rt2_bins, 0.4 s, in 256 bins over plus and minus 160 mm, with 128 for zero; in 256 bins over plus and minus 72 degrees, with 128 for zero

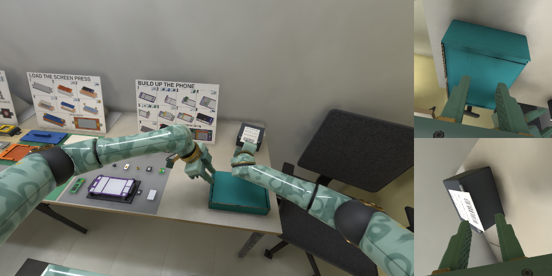R 606 -103 98, 83 -19 -53, -49 23 -84, 31. L 436 38 131, -1 -50 -86, 100 -1 0, 33. Base. Camera 124 11 649, 69 9 -72, 13 -99 0

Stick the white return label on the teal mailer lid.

0 144 132 123 120 125 130 176 128 128 128 128 128 128 179 128 128 128
